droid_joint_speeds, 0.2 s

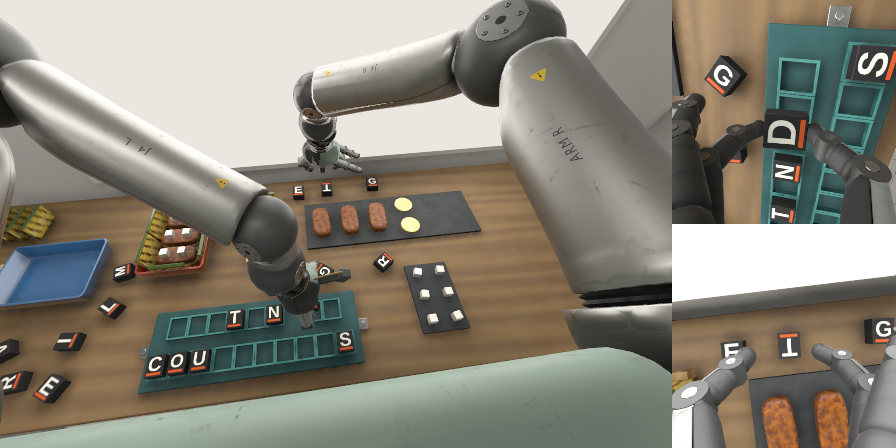R joints 106 3 -128 73 -54 1 -105, 711 -49 113, 42 -5 -90, -5 -100 3, 52, tips 0 -36 145, 23 99 133, 0 34 147, -23 103 129. L joints 109 10 -119 135 -57 -14 -152, 338 20 82, 14 -12 -98, -99 0 -14, 35, tips 0 29 145, 23 -78 145, 0 -24 146, -23 -89 140. Torso joints 772. Base. Camera 128 -9 639, 58 -8 -81, -13 -99 0

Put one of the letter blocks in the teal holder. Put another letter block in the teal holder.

[-0.23, 0.08, 0.18, -0.08, -0.08, -0.21, -0.17, 0.59, 0.000, 0.000, 0.000, 0.000, 0.000, 0.000, 0.000, 0.000, 0.000, 0.000, 0.000, 0.000, 0.01, 0.00, 0.00, 0.00, 0.00, 0.01, 0.00, 0.84, 0.000, 0.000, 0.000, 0.000, 0.000, 0.000, 0.000, 0.000, 0.000, 0.000, 0.000, 0.000, -0.003, 0.000, 0.000, 0.00]
